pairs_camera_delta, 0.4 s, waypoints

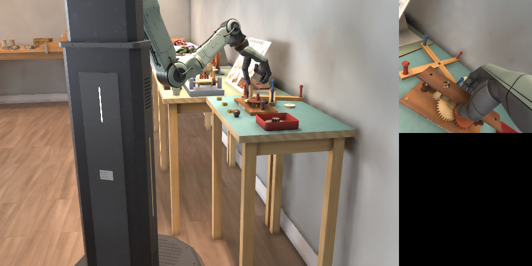R 247 -230 1773, 0 96 28, 99 -5 15, 38, tips 19 28 148, 31 85 150, 8 85 150, -13 52 68. Base. Camera 1216, -1 -96 -29

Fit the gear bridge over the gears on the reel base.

position x=+1 y=+19 z=+6 rotation rx=+0.1 ry=+0.0 rz=-0.1 grip=-15 thumb thumb_x=+2 thumb_y=+31 thumb_z=-9 index index_x=-2 index_y=-16 index_z=-4 middle middle_x=-1 middle_y=-16 middle_z=-5 ring ring_x=+0 ring_y=-1 ring_z=+1 | base forward=+0 left=+0 turn_left=+0.0
